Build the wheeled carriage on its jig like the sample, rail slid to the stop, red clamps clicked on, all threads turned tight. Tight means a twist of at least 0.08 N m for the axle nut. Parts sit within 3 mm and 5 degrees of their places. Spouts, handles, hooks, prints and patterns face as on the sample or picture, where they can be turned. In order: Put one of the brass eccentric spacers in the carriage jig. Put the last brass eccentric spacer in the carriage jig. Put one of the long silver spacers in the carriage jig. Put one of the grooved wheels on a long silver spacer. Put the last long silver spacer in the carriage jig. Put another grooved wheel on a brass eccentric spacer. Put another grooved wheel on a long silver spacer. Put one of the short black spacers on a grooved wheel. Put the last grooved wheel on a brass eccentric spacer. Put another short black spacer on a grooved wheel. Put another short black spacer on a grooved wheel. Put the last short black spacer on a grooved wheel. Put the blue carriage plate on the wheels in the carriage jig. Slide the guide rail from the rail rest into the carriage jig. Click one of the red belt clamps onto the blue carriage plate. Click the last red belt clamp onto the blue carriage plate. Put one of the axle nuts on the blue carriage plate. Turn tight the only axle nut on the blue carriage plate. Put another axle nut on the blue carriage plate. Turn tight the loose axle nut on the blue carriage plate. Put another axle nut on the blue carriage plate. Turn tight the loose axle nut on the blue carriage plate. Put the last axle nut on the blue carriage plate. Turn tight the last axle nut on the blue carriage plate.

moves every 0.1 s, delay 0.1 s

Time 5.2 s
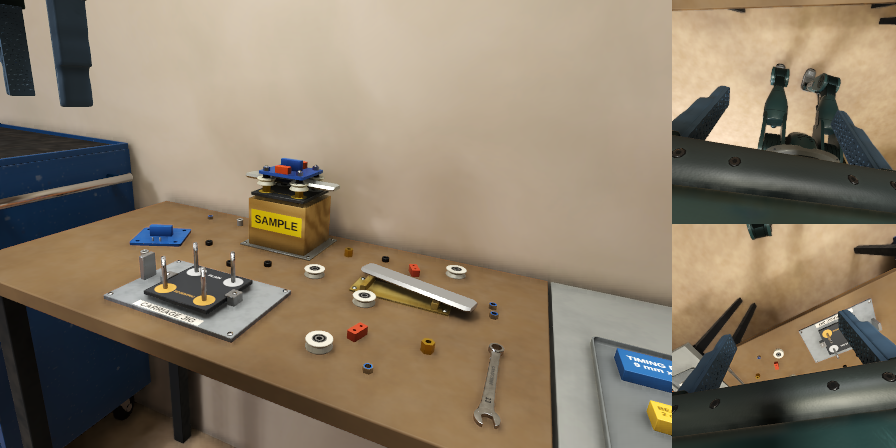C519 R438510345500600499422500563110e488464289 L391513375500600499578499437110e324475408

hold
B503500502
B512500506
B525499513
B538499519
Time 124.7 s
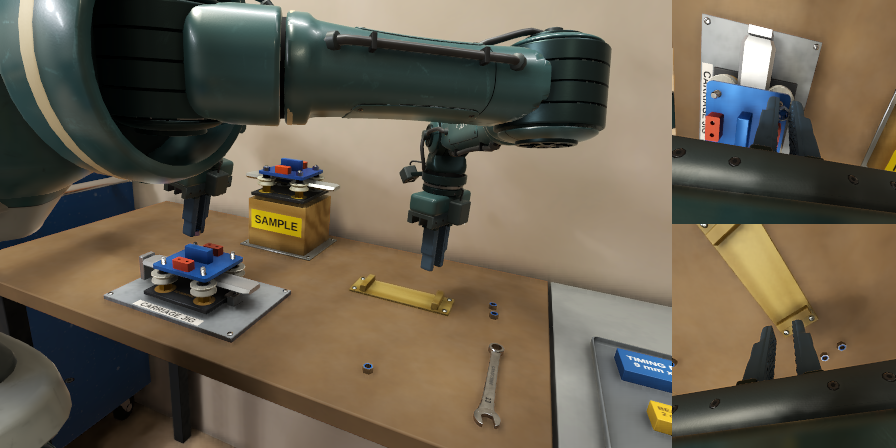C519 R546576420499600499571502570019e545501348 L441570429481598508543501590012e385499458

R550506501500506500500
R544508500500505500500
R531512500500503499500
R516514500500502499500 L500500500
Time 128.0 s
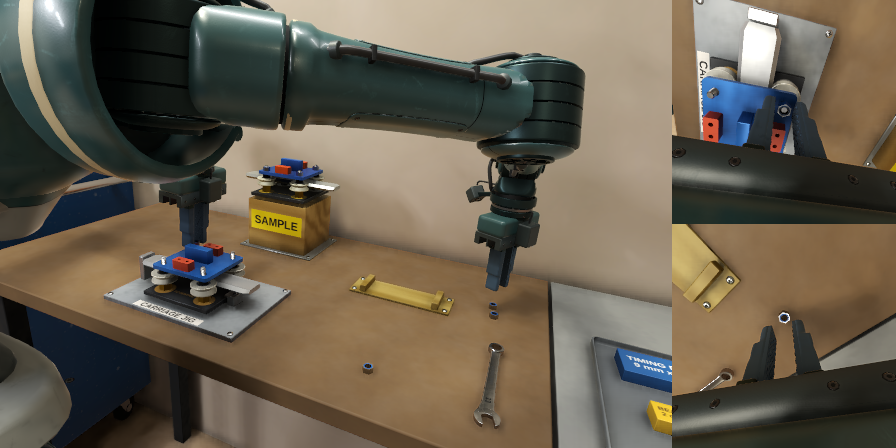C519 R572583419500600499578501563019e544506353 L441574428497600501542501591020e378503459

L501500500499500499500
hold
L500500500500500500480
hold
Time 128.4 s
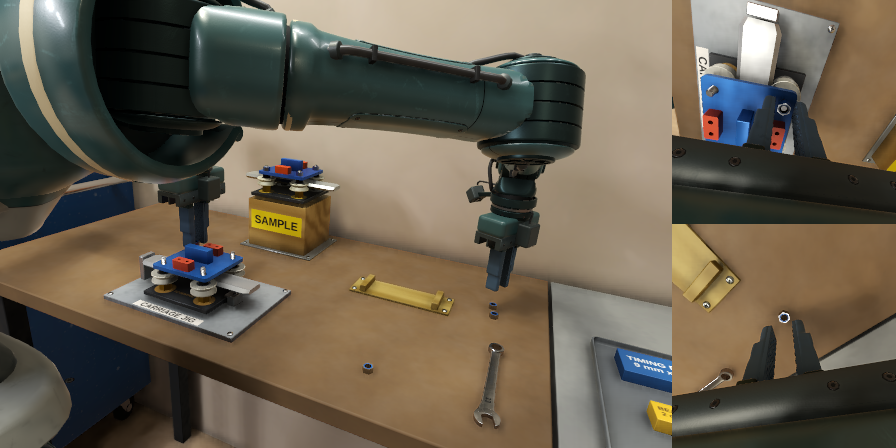C519 R572583419500600499578501563019e544506353 L442574428499600499542501591020e375504460

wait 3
L500501500
hold
hold
L500501500500517500500
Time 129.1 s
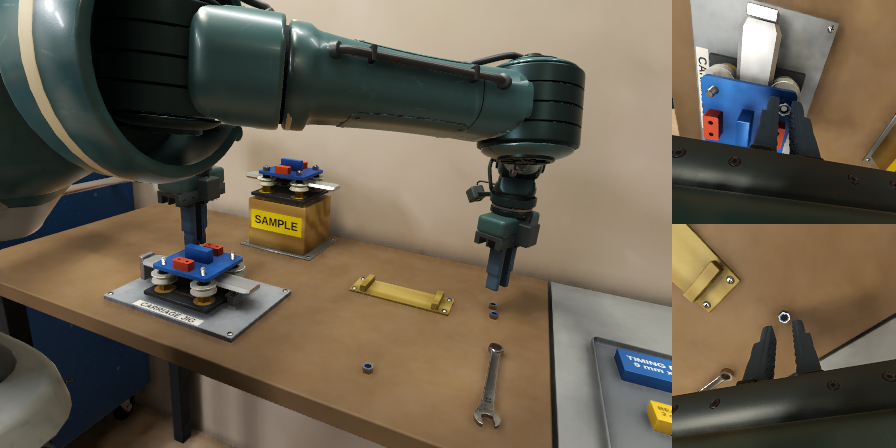C519 R572583419500600499578501563019e544506353 L442574428500600500542500591012e375504460

L500501500499533500500
L500501500499540500500
L500501500500538500510
L500501500500524500506
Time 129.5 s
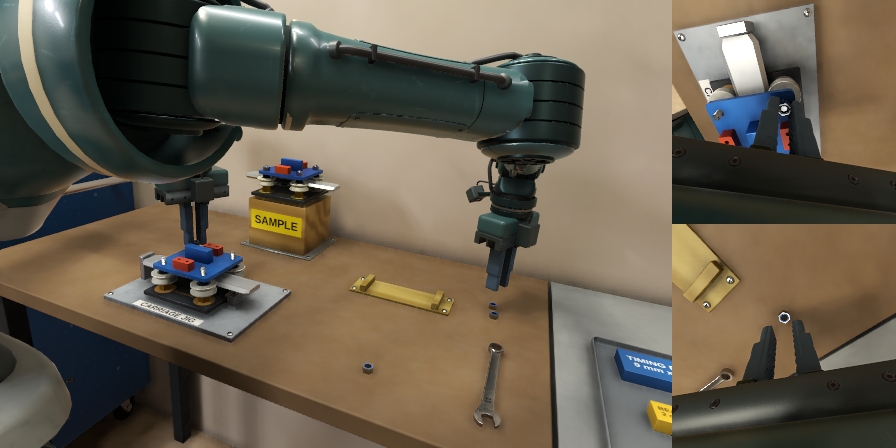C519 R572583419500600499578501563019e544506353 L442574428500600499578501563014e375503460

L500501500500507500500
L500500500500485500500
L500500500500467500500
L500500500500459500500
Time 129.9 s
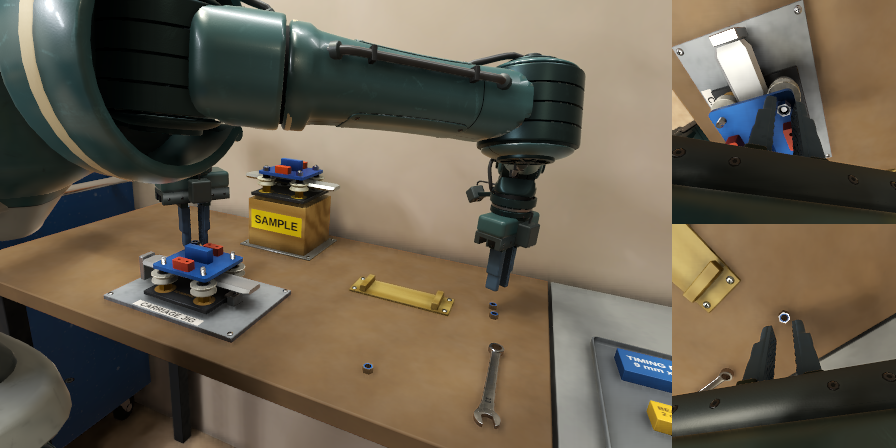C519 R572583419500600499578501563019e544506353 L442575428500600500577501564018e375503460

L501501500500461500500e500502500
L507502501500476500500
L510502502500491500500
L499502505
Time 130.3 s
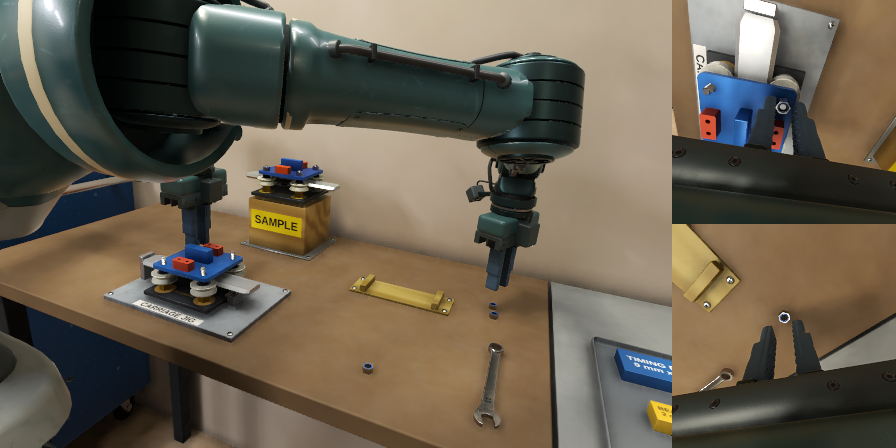C519 R571583419500600499578501563019e544506353 L443575428499600499542501591019e376504460

L485501508
L483500503
L491500495
L507500489
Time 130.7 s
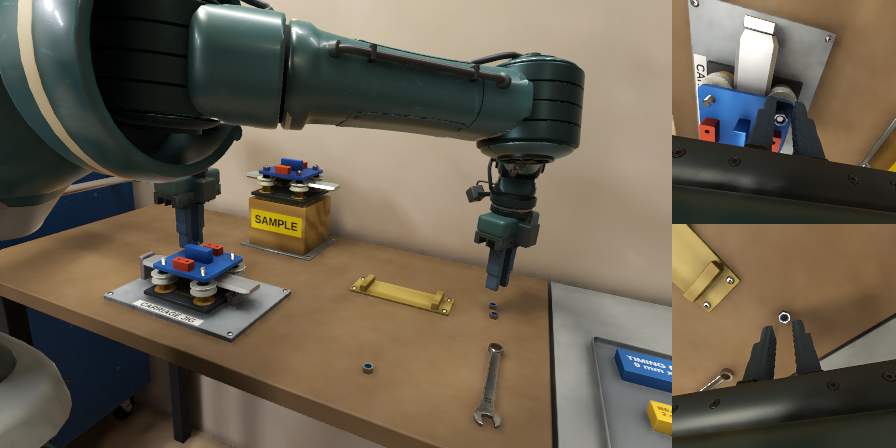C519 R571583419500600498578501563019e544506353 L439575429500600499541501591018e372504460

L518500489
R500500500 L516500496
L508500504
L493500511
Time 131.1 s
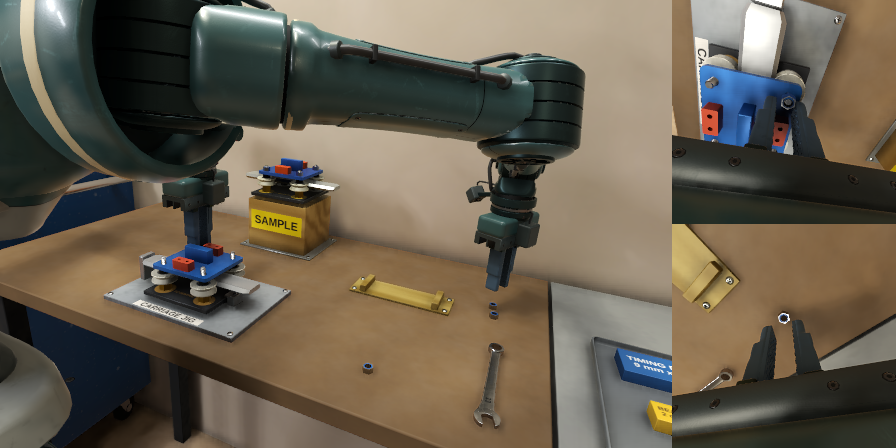C519 R572583419500600498578501563019e544506353 L444576427499600500542501591018e378505459

L482500510
L483500504
L491500495
L506500489
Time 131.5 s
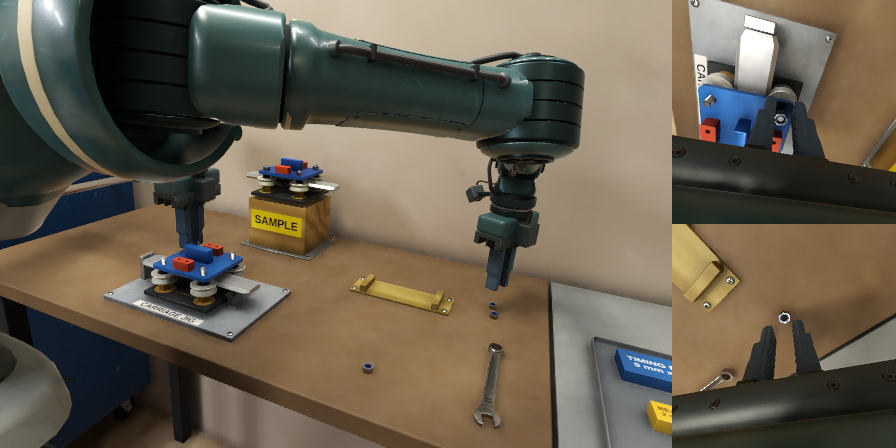C519 R571583419500600498578501563019e544506353 L439576429500600499541501591018e372505460

L518500489
L518500495
L509500504
L493500511
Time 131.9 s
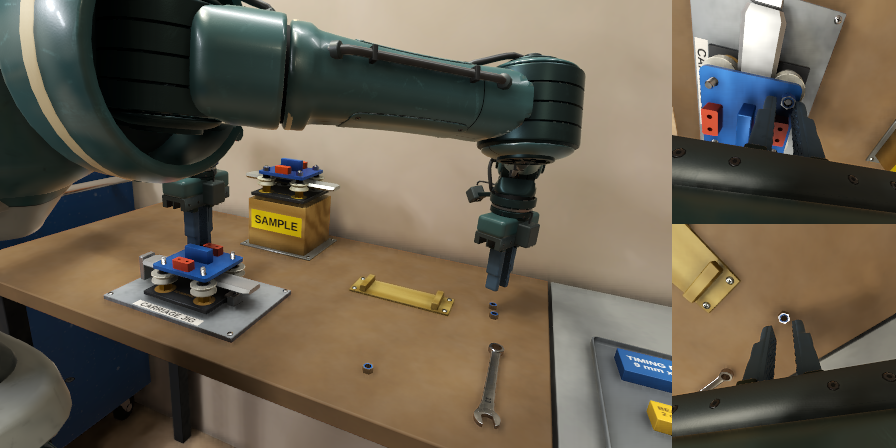C519 R572583419500600499578501563019e544506353 L444576427499600500542501591018e378505459

L482500510e478495503
L482500505e483494502
L492500495
L507500489
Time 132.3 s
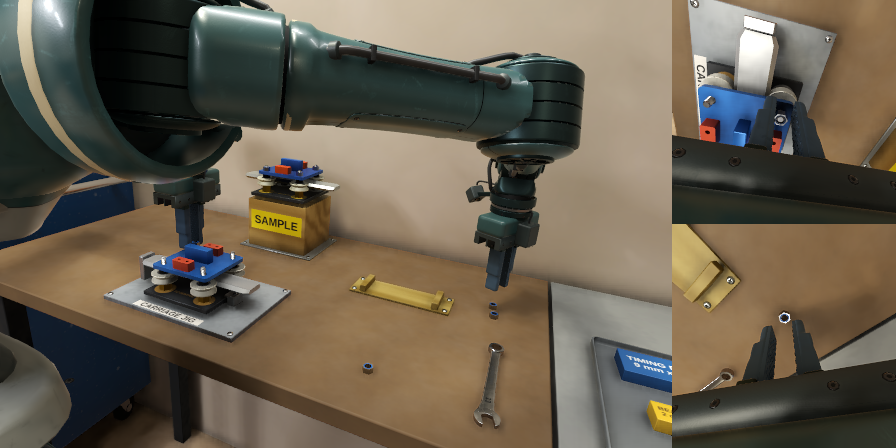C519 R571583419500600498578501563019e544506353 L439576429500600499542501591018e372504460

L518500489
L517500496
L508500504
L493500511
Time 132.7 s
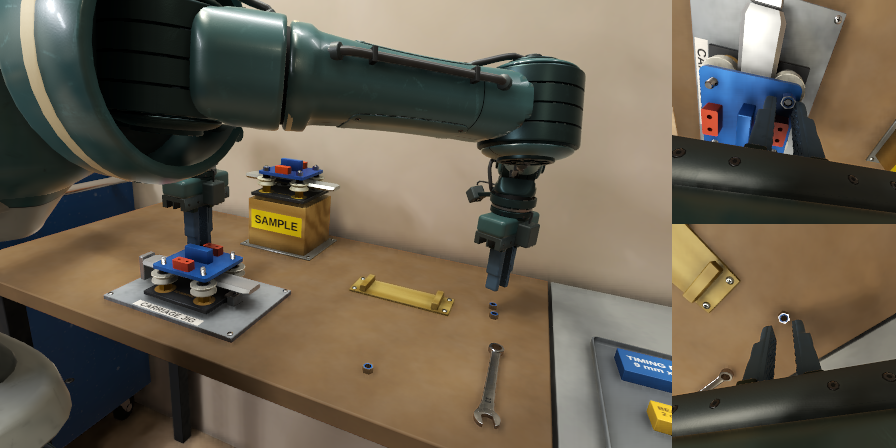C519 R572583419500600499578501563019e544506353 L444576427499600500542501591018e378504459

L482500510
L483500505
L492500496
L507500489
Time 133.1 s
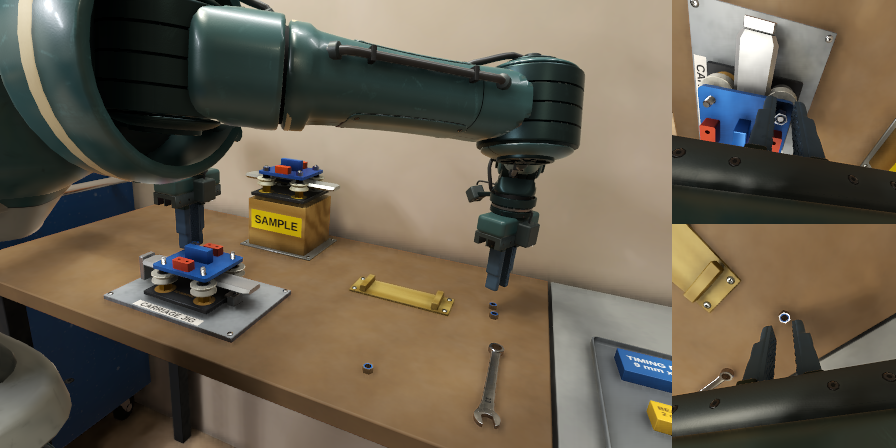C519 R571583419500600499578501563019e544506353 L439576429500600499542501591018e372504460

L518500489
L517500495
L508500505
L494500510
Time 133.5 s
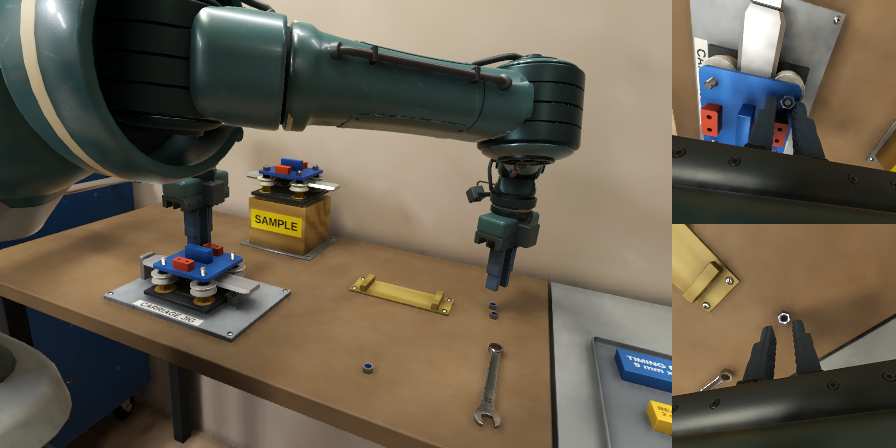C519 R572583419500600498578501563019e544506353 L444576427499600500542501591018e378505459

L482500510
L482500504
L491499496
L507500489
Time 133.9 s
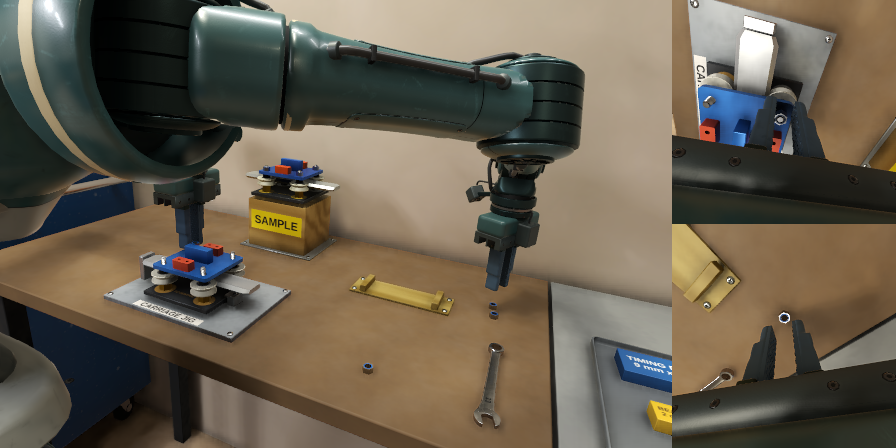C519 R571583419500600498578501563019e544506353 L439576429500600499542501591018e372505460

L519500490
L518500495
L508500504
L493500511
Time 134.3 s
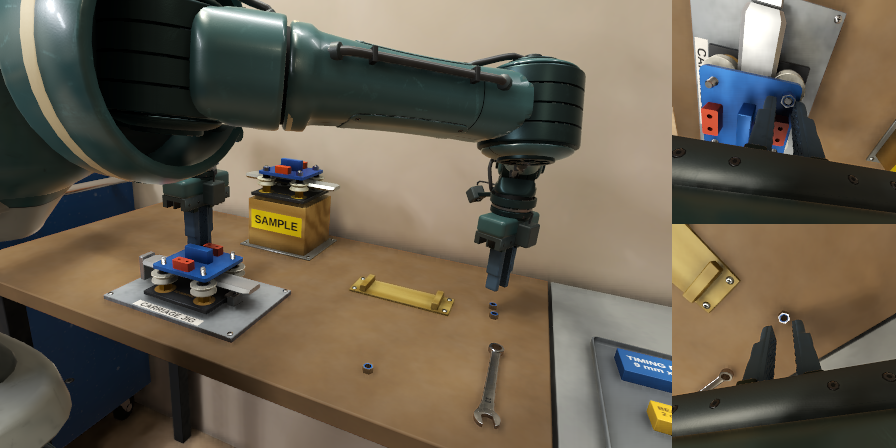C519 R572583419500600499578501563019e544506353 L445576427499600500542500591018e378505459

L482500510
L483500505
L491500496
L506500489
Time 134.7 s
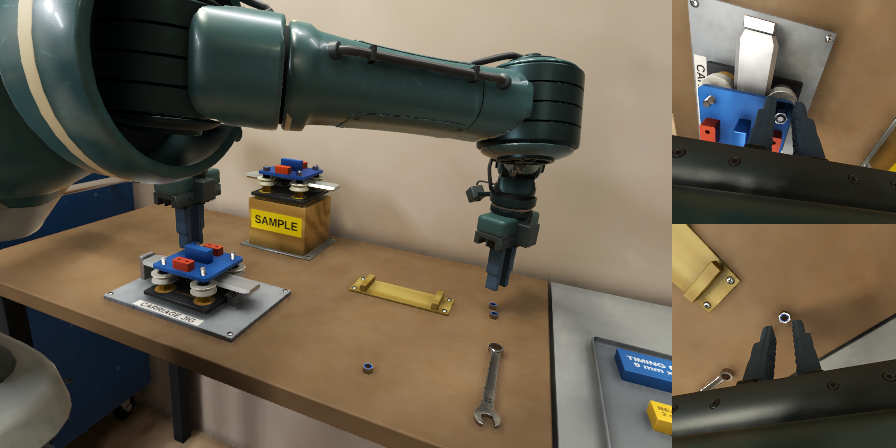C519 R571583419500600499578501563019e544506353 L439576429500600499542501591018e372505460

L518500489
L518500495
L509500504
L494500511e489495502
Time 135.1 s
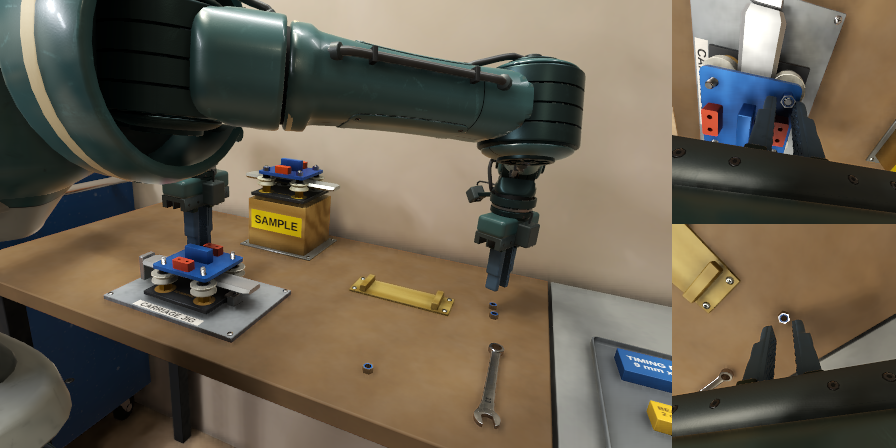C519 R572583419500600499578501563019e544506353 L444576427499600500542501591018e378505459

L482500510
L483500505
L491500496
L506500489
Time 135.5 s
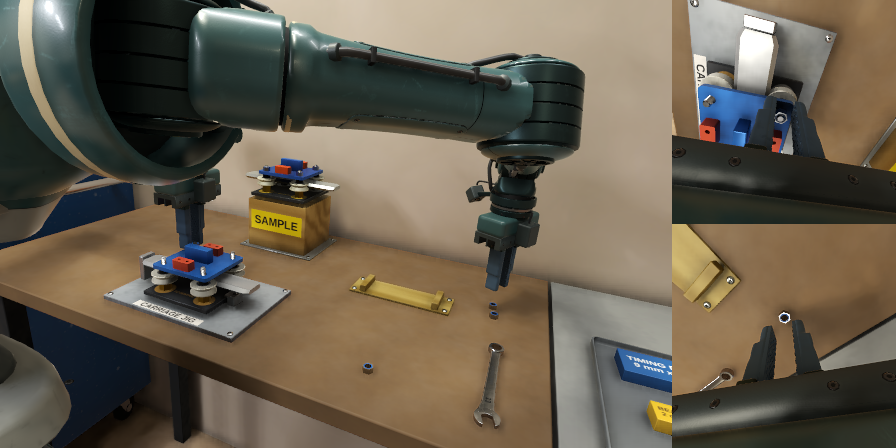C519 R571583419500600498578501563019e544506353 L439576429500600499542501591018e372504460

L518500490
L518500495
L508500504
L493499511
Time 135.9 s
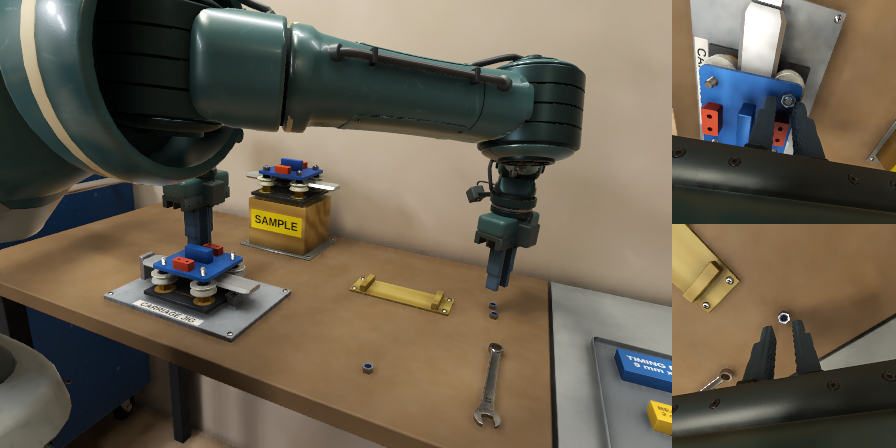C519 R572583419500600499578501563019e544506353 L445576427499600500542500591018e378505459

L482500510
L483500505
L491500496
L506500489
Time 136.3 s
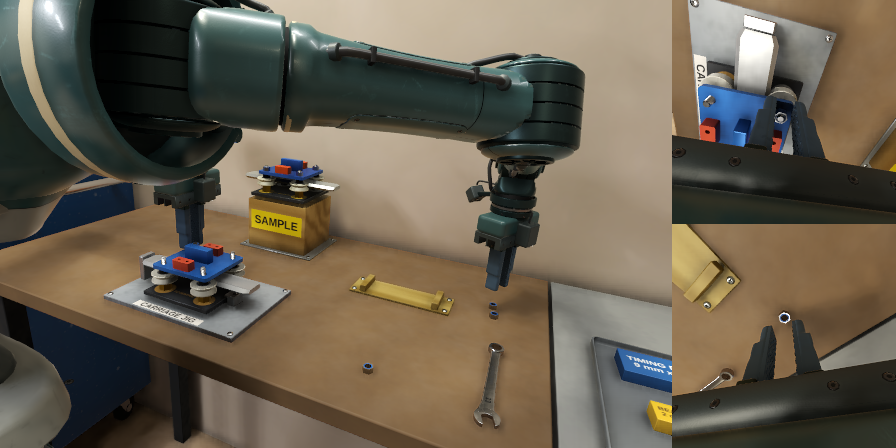C519 R571583419500600499578501563019e544506353 L439576429500600499542501591018e372504460

L517500489
L511500495
L499500502
L495500504
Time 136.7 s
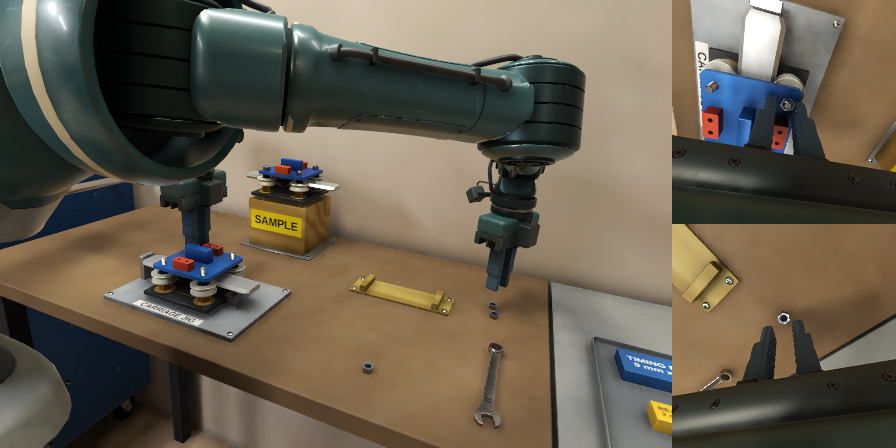C519 R572583419500600498578501563019e544506353 L443576427499600500542500591018e377505460

hold
L500500501
hold
L500500500500496500500
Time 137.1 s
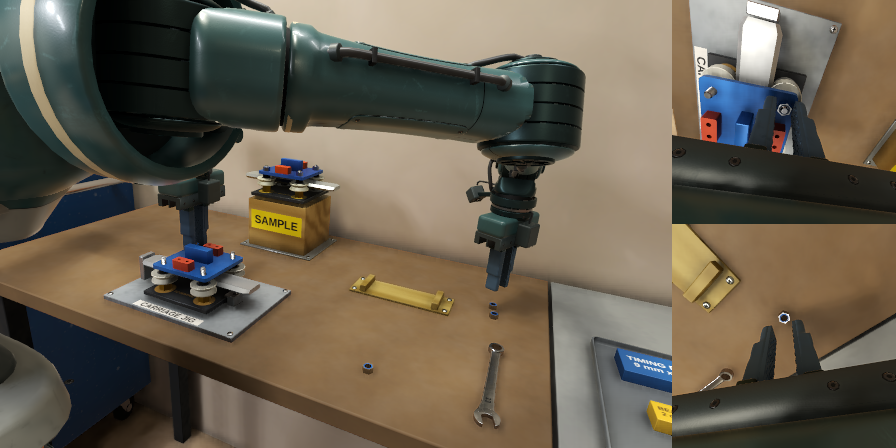C519 R572583419500600499578501563019e544506353 L442576428499600499542501591018e375505460

L500500500500477500500
L500500500500456500500
L500500500500446500500
L500500500501446500500e499503500
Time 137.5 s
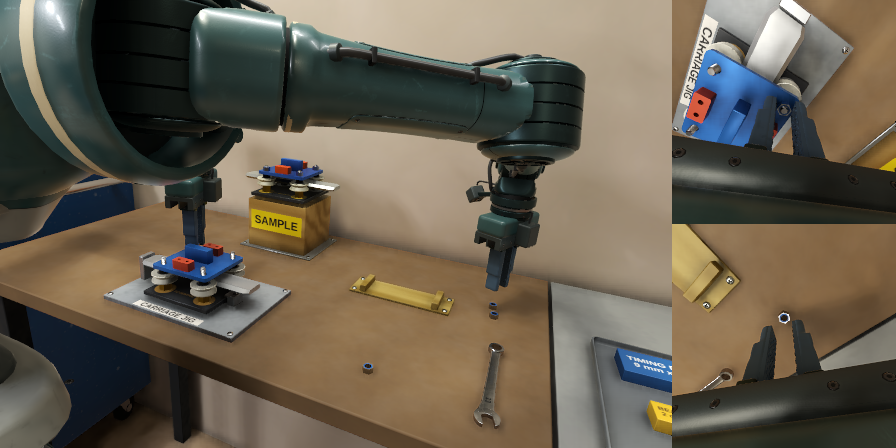C519 R572583419500600499578501563019e544506353 L442576428500600499500501600018e375506460

L500500500501454500500
L500500500500466500500
L500500500500481500500
hold
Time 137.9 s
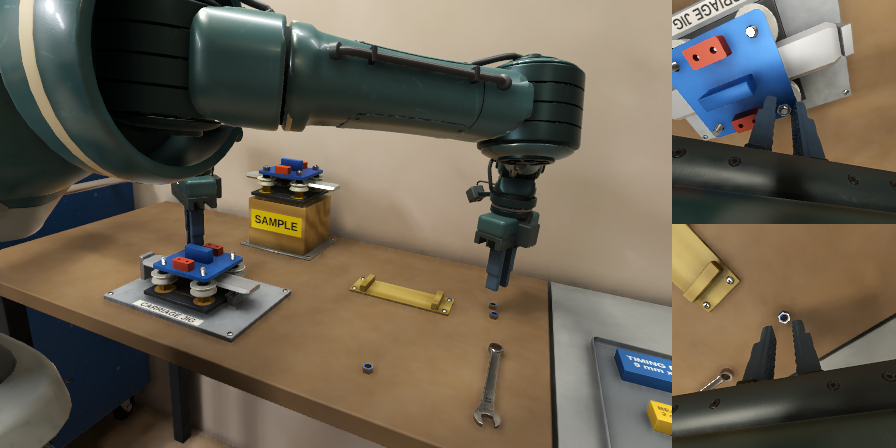C519 R572583419500600499578501563019e544506353 L442576428500600499444500583018e374508460

hold
hold
L500500500500502500482
L500500500500506500500
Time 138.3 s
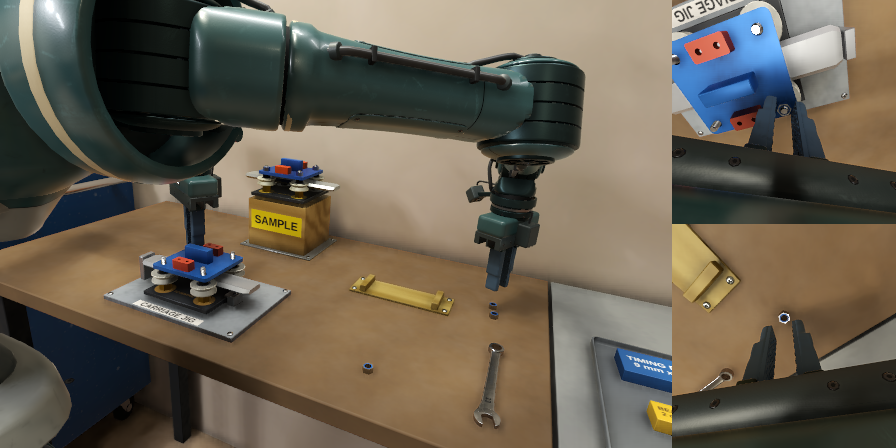C519 R571583419500600499578501563019e544506353 L442576428500600500442500582018e374508460

L500500500500525500500
L500500500500544500500
L500500500500554500500
L500500500500557500500
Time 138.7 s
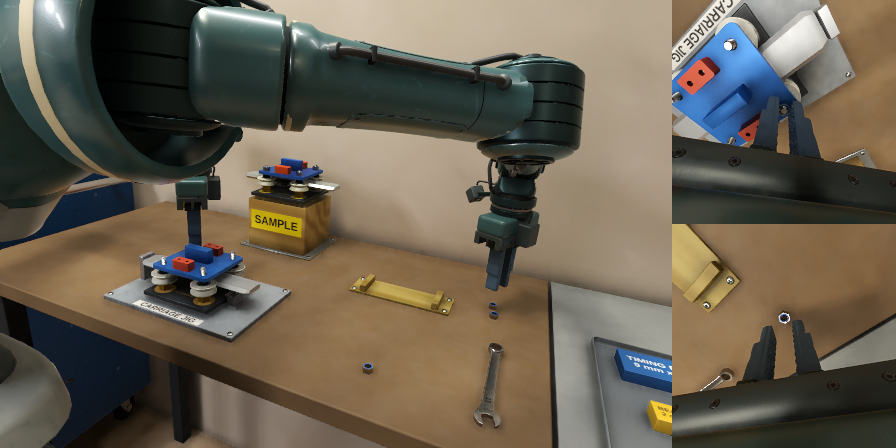C519 R571583419500600499578501563019e544506353 L442576428500600500482500598012e374507460

L500500500500557501500e504492500
L500500500500553501500
L500500500499537500500
L500500500499521500500
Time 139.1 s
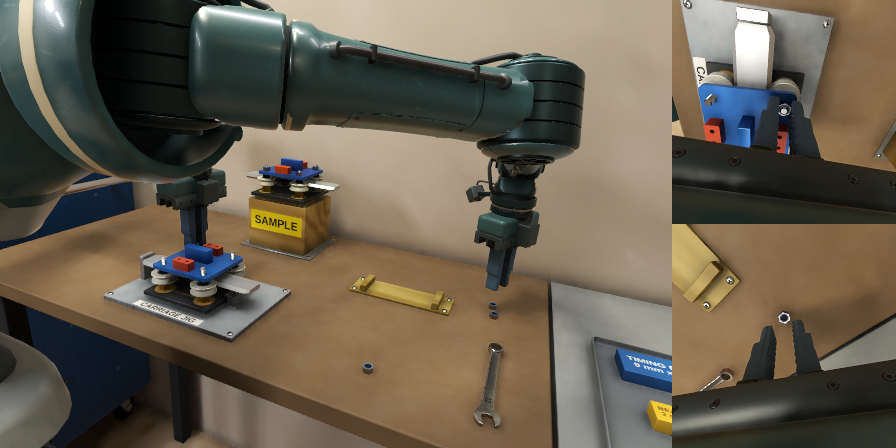C519 R571583419500600499578501563019e544506353 L442576428499600500557500582012e375504460

L500500500500519500500
L500500500500524500500
L500500500500527500500
L500500500500528500500
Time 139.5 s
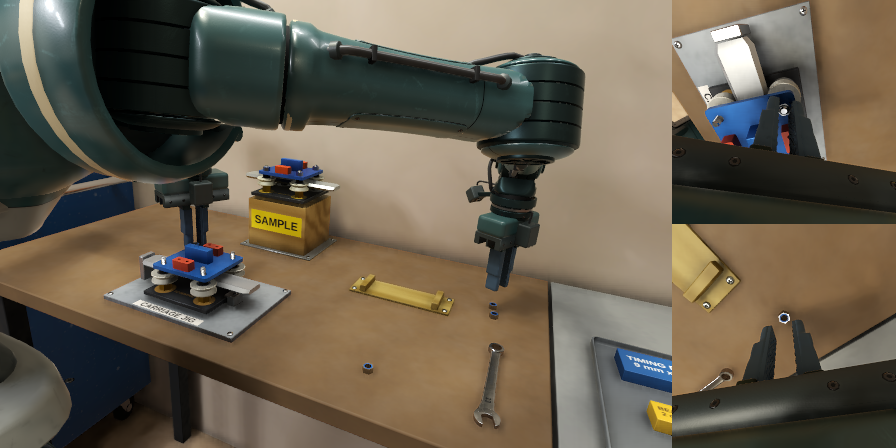C519 R571583419500600499578501563019e544506353 L442576428500600500580500560012e375504460

L500500500500529500500
L500500500500528500500
L500500500500528501500
L500500500500529501500e503493500
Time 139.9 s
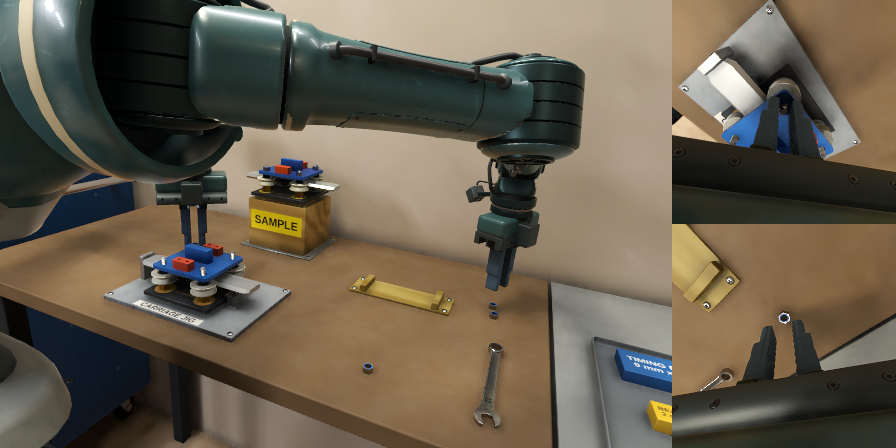C519 R571583419500600499578501563019e544506353 L442576428500600500597500522012e375503460

L500500500500529500500
L500500500500527500500
L500500500500500500500
hold
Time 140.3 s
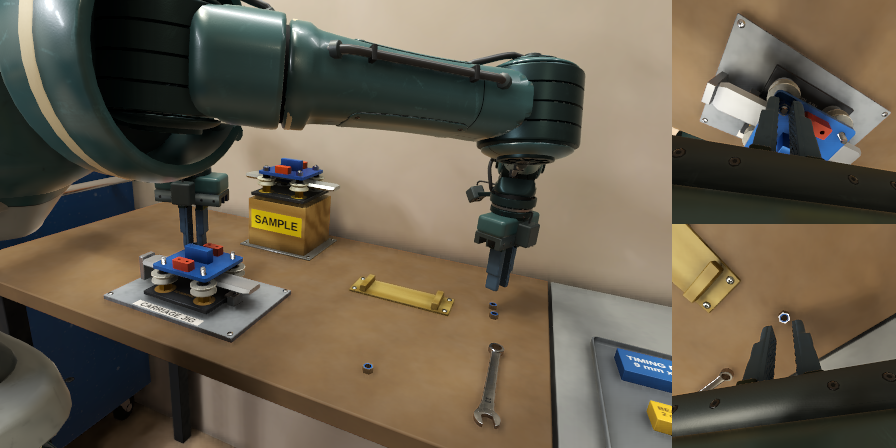C519 R571583419500600499578501563019e544506353 L442576428500600500599500486013e376501460

hold
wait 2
R500501500
R500507500500501500500
R500515500500502500500
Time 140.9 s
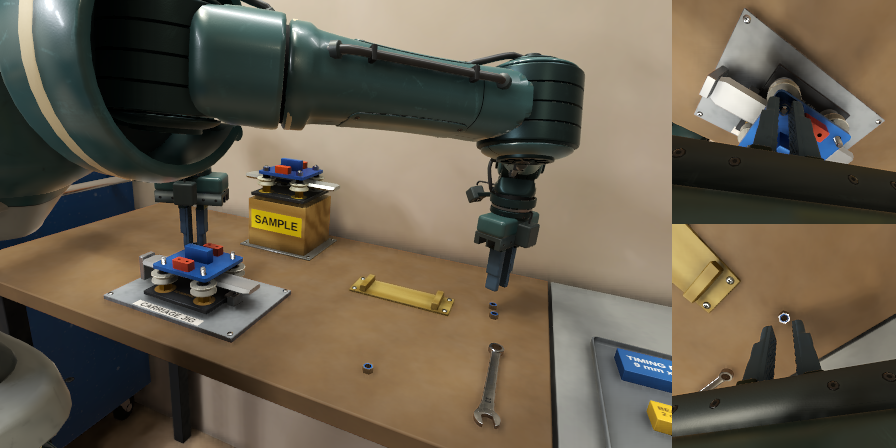C519 R571583419500600499578501563019e544506353 L442576428500600500600500497012e376501460

R500519500
R501519500501501500500
R501515500
R500510500
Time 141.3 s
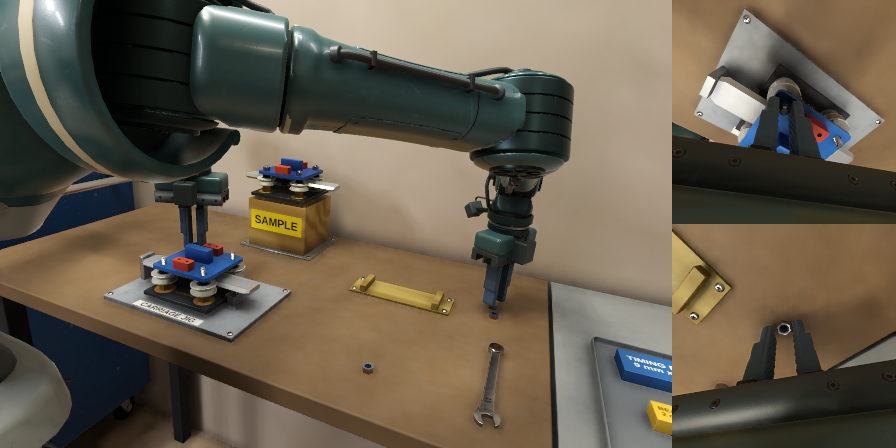C519 R572591419500600499579501561019e543509355 L442576428500600500600500497012e376501460

hold
hold
hold
R500500500500500500481 L500500500500500500510
L500500500500500500508
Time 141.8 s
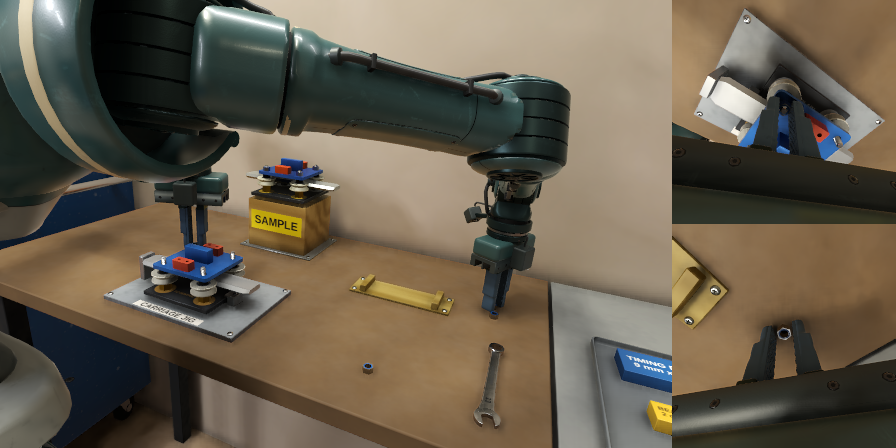C519 R571593419500600499579501561019e543510355 L442576428500600500600500497012e376501460

hold
hold
hold
hold
R499488500 L499489501
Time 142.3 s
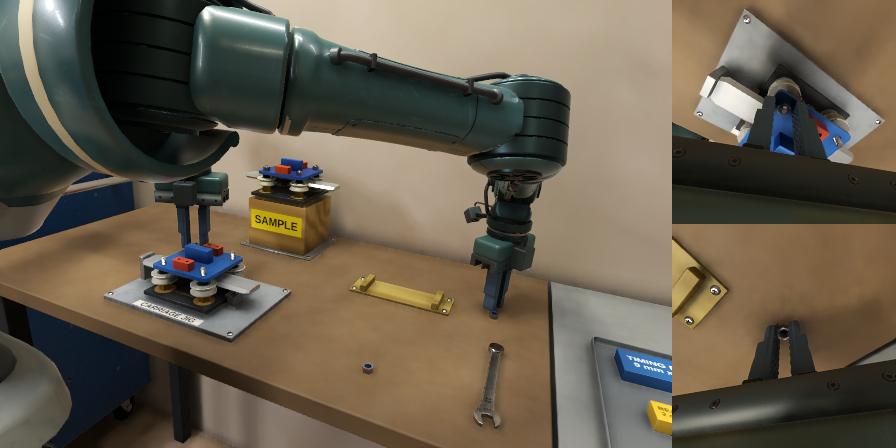C519 R571593419500600499579501561012e543510355 L442576428500600500600500497020e376501460

R497475500 L497478502500499500540
R487467498500498500500 L490475507500494500540
R475467497500496500500 L482480512500488500540
R461475496499492500500 L476486516500483500536
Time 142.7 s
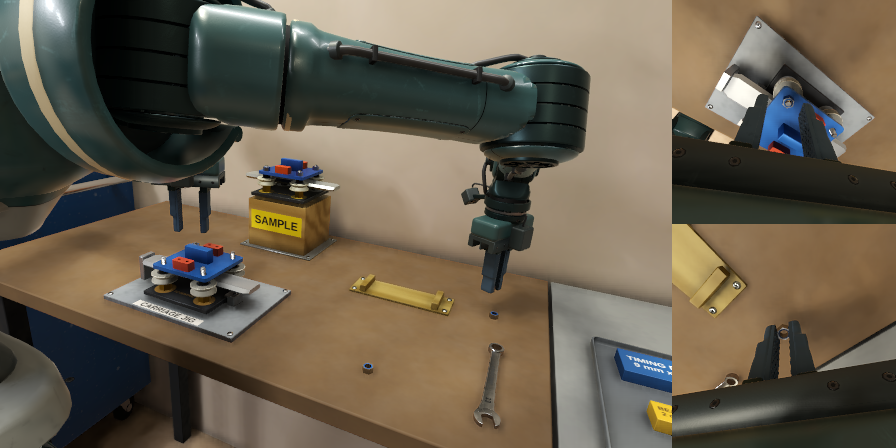C519 R568582419500600500578500563012e544506352 L439568430500600500600500503039e373497460

R451486495499490501500 L474491518500482500500
R446493494500489501500 L474494519500481500500
R444495494500488501500 L474494519500481500500
R443496495500488501500e500495499 L473494519500481500500e469493494
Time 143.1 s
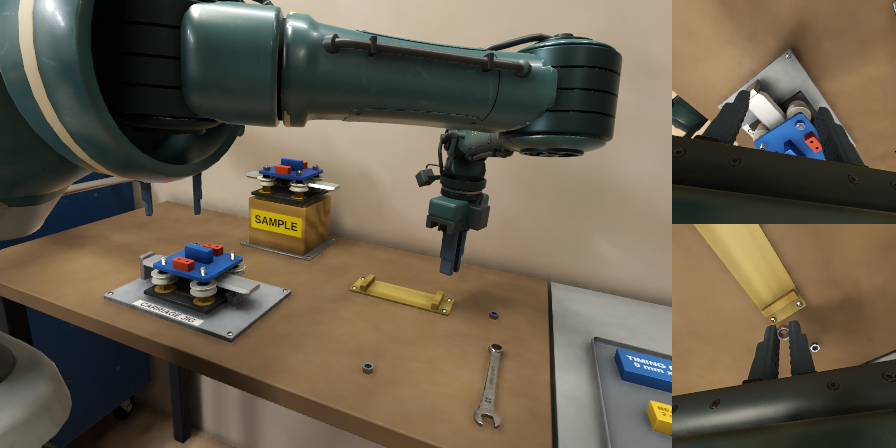C519 R547576418500600500568500573012e545503345 L429564439500600500596500530071e359495461

R442496495500488500500 L473494520500481500500
R443495495500488500500 L473494520500481500500
R443495494499488501500 L472494519499481500500
R444495494499488501500 L473493518499481500500
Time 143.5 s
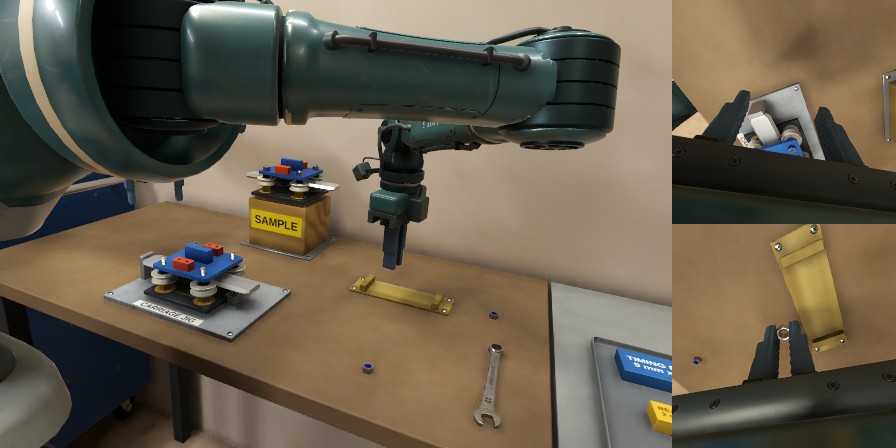C519 R523574416500600500554500584012e545501346 L417561448501600500583500555071e345493458

R443496495500488500500 L474494518500482501500
R443496495500488500500e493497527 L477495517500484501500
R443495494500488501500 L481496514500487500500
R444495495500488501500 L489497508500492500500
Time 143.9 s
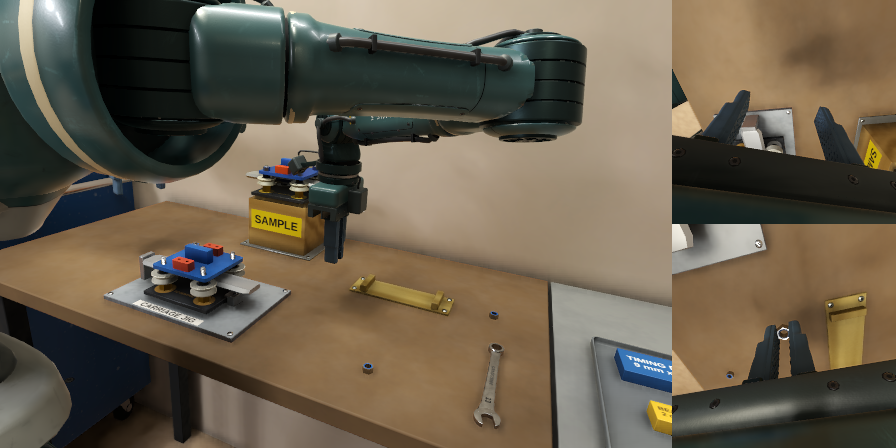C519 R498572415500600500538500593012e543501355 L407559455500600499567501574071e333493454

R444496494500488500500
R444496494499488500500
R444495495500488501500
R444495495500488501500
